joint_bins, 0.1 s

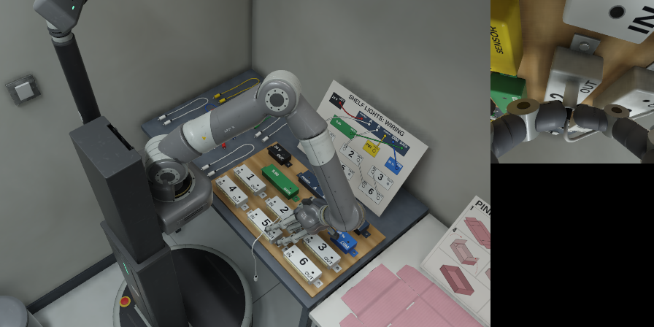R joints 31 49 -31 105 12 95 53, 349 -251 889, -4 67 -74, -98 -17 -10, 5, tips 0 -17 160, 30 95 176, 0 11 160, -30 95 176. Torso joints 778. Base. Camera -326 -817 2187, 41 50 -76, 77 -64 0

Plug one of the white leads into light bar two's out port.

128 127 128 128 127 128 128 0 128 128 128 128 128 128 128 128 128 128 128 128 128 128 128 128
